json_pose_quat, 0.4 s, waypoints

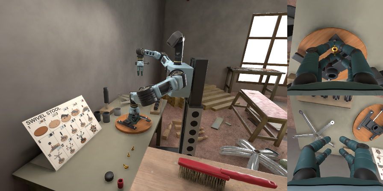R 375 -289 389, 0 0 -100, 0 100 0, 20, tips 19 -18 131, 19 18 131, -19 18 131, -19 -18 131. L 373 159 91, 0 0 -100, 96 29 0, 0, tips 18 6 131, 19 -8 131, -19 -8 130, -19 7 130. Base. Camera 227 1143 670, 7 -94 -34, -100 -8 2
{"right": {"position": [0.375, -0.289, 0.389], "rotation": [0.001, 0.000, -1.000, -0.001], "gripper": 0.020, "thumb": [0.019, -0.018, 0.131], "index": [0.019, 0.018, 0.131], "middle": [-0.019, 0.018, 0.131], "ring": [-0.019, -0.018, 0.131]}, "left": {"position": [0.373, 0.159, 0.091], "rotation": [0.001, -0.598, -0.802, 0.000], "gripper": 0.000, "thumb": [0.018, 0.006, 0.131], "index": [0.019, -0.008, 0.131], "middle": [-0.019, -0.008, 0.130], "ring": [-0.019, 0.007, 0.130]}, "base": [0.000, 0.000, 0.000]}

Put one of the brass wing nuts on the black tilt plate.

{"right": {"position": [0.375, -0.289, 0.390], "rotation": [0.001, 0.000, -1.000, 0.000]}, "left": {"position": [0.371, 0.166, 0.066], "rotation": [0.001, -0.597, -0.802, 0.000], "thumb": [0.018, -0.005, 0.126], "index": [0.019, 0.009, 0.123], "middle": [-0.019, 0.006, 0.124], "ring": [-0.019, -0.007, 0.123]}}
